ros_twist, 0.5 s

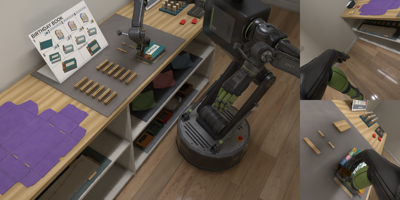R 380 -331 861, 1 -1 -100, -77 -64 0, 17, tips 15 31 124, 24 63 125, 6 62 125, -10 41 56, -22 41 51. L 402 390 1098, 0 -1 -100, -100 0 0, 96, tips 15 12 123, 21 -106 124, 4 -106 125, -13 -107 122, -28 -104 102. Base. Camera 1096 944 1990, -36 -59 -73, -85 53 -2

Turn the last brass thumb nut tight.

right_twist: {linear: {x: -0.003, y: -0.003, z: 0.000}, angular: {x: 0.01, y: 0.00, z: -2.10}}
right_gripper: {position: 0.002}
right_thumb: {thumb_x: 0.000, thumb_y: 0.000, thumb_z: 0.000}
right_index: {index_x: 0.000, index_y: 0.000, index_z: 0.000}
right_middle: {middle_x: 0.000, middle_y: 0.000, middle_z: 0.000}
right_ring: {ring_x: 0.001, ring_y: 0.003, ring_z: -0.001}
right_little: {little_x: 0.000, little_y: 0.000, little_z: 0.000}
left_twist: {linear: {x: 0.000, y: -0.001, z: 0.000}, angular: {x: 0.00, y: 0.00, z: 0.00}}
left_gripper: {position: 0.096}
left_thumb: {thumb_x: 0.000, thumb_y: 0.000, thumb_z: 0.000}
left_index: {index_x: 0.000, index_y: 0.000, index_z: 0.000}
left_middle: {middle_x: 0.000, middle_y: 0.000, middle_z: 0.000}
left_ring: {ring_x: 0.000, ring_y: 0.000, ring_z: 0.000}
left_little: {little_x: 0.000, little_y: 0.000, little_z: 0.000}
cmd_vel: {linear: {x: 0.000, y: 0.000}, angular: {z: 0.000}}
